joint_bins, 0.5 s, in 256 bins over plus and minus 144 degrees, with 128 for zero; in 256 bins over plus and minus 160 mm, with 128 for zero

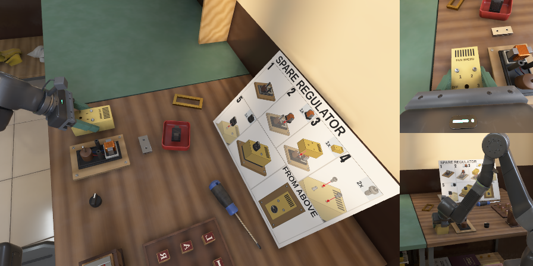R joints 29 37 111 -82 36 -50, 436 -364 766, 4 -68 -73, -100 -5 0, 59. Torso joints 274. Camera -70 -470 1363, 52 -27 -81, -30 -95 12

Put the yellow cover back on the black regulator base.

127 122 126 138 130 116 115 128
